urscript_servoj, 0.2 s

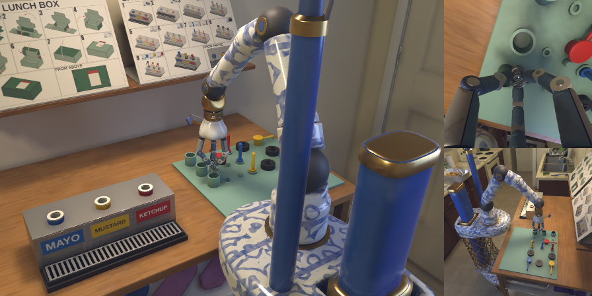R joints 17 29 17 112 -12 41 102, 489 -23 84, 1 0 -100, -10 -100 -1, 17, tips 0 -17 146, 15 8 146, -14 8 146. Torso joints 577. Base. Camera -550 630 790, 73 -49 -47, -54 -84 2
servoj([0.2958, 0.5032, 0.2944, 1.9476, -0.2092, 0.7115, 1.7885])
rq_move(224)
set_thumb([0.000, -0.017, 0.146])
set_index([0.015, 0.008, 0.146])
set_middle([-0.014, 0.008, 0.146])
set_torso([0.577])
set_base([0.000, 0.000, 0.0000])

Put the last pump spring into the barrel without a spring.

servoj([0.2276, 0.4177, 0.3145, 1.9847, -0.1804, 0.7663, 1.8576])
rq_move(250)
set_thumb([0.000, -0.010, 0.143])
set_index([0.004, 0.003, 0.141])
set_middle([-0.005, 0.002, 0.141])
